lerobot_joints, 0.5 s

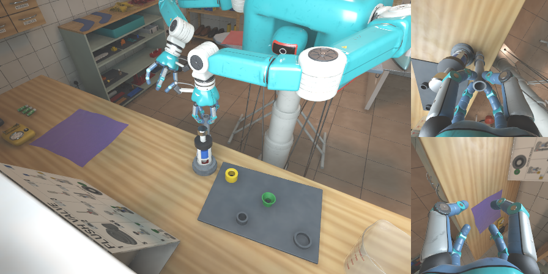R joints 60 72 -67 129 44 -71 114, 479 -278 198, 62 1 -79, 64 -58 50, 55, tips 0 -35 123, 35 0 123, 0 34 123, -34 0 123. L joints 87 15 -76 74 -94 86 -20, 454 -32 171, 0 0 -100, -9 -100 0, 16, tips 0 15 122, 15 0 122, 0 -15 122, -15 0 122. Torso joints 594. Camera 843 444 677, -45 -56 -69, -76 65 -3
{"right_j1.pos": 60.1, "right_j2.pos": 72.4, "right_j3.pos": -66.6, "right_j4.pos": 128.8, "right_j5.pos": 44.4, "right_j6.pos": -71.0, "right_j7.pos": 113.6, "right_grip.pos": 44, "right_thumb_x.pos": 0.0, "right_thumb_y.pos": -34.6, "right_thumb_z.pos": 123.2, "right_index_x.pos": 34.6, "right_index_y.pos": 0.0, "right_index_z.pos": 123.1, "right_middle_x.pos": 0.0, "right_middle_y.pos": 34.3, "right_middle_z.pos": 122.9, "right_ring_x.pos": -34.2, "right_ring_y.pos": 0.0, "right_ring_z.pos": 122.8, "left_j1.pos": 86.5, "left_j2.pos": 14.5, "left_j3.pos": -75.5, "left_j4.pos": 73.6, "left_j5.pos": -93.6, "left_j6.pos": 86.1, "left_j7.pos": -19.8, "left_grip.pos": 13, "left_thumb_x.pos": 0.0, "left_thumb_y.pos": 15.1, "left_thumb_z.pos": 122.1, "left_index_x.pos": 14.7, "left_index_y.pos": 0.0, "left_index_z.pos": 121.7, "left_middle_x.pos": 0.0, "left_middle_y.pos": -14.8, "left_middle_z.pos": 122.2, "left_ring_x.pos": -15.2, "left_ring_y.pos": 0.0, "left_ring_z.pos": 121.9, "t1.pos": 593.7}

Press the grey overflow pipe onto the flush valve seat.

{"right_j1.pos": 60.1, "right_j2.pos": 72.3, "right_j3.pos": -66.6, "right_j4.pos": 128.7, "right_j5.pos": 44.4, "right_j6.pos": -70.9, "right_j7.pos": 113.5, "right_grip.pos": 44, "right_thumb_x.pos": 0.0, "right_thumb_y.pos": -34.6, "right_thumb_z.pos": 122.4, "right_index_x.pos": 34.7, "right_index_y.pos": 0.0, "right_index_z.pos": 123.1, "right_middle_x.pos": 0.0, "right_middle_y.pos": 33.8, "right_middle_z.pos": 123.0, "right_ring_x.pos": -34.0, "right_ring_y.pos": 0.0, "right_ring_z.pos": 122.9, "left_j1.pos": 85.5, "left_j2.pos": 14.0, "left_j3.pos": -76.4, "left_j4.pos": 73.0, "left_j5.pos": -94.4, "left_j6.pos": 85.0, "left_j7.pos": -20.0, "left_grip.pos": 1, "left_thumb_x.pos": 0.0, "left_thumb_y.pos": 6.2, "left_thumb_z.pos": 117.6, "left_index_x.pos": 2.3, "left_index_y.pos": 0.0, "left_index_z.pos": 115.5, "left_middle_x.pos": 0.0, "left_middle_y.pos": -1.8, "left_middle_z.pos": 115.9, "left_ring_x.pos": -2.7, "left_ring_y.pos": 0.0, "left_ring_z.pos": 115.6, "t1.pos": 593.6}
